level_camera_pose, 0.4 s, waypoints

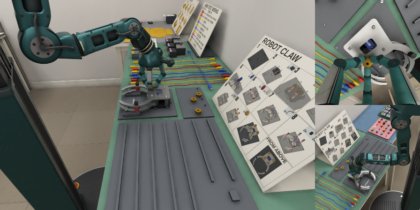R -31 380 667, 0 100 0, -92 0 -39, 18, tips 0 -17 151, 15 8 151, -16 9 151. Base. Camera 446, -1 58 81, 100 2 0
R492595417500600500408500461018t500500500i500500500m500500500 B500500500

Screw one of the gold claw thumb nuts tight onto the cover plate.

R492595417499600500408499538003t500515492i483490489m518490489
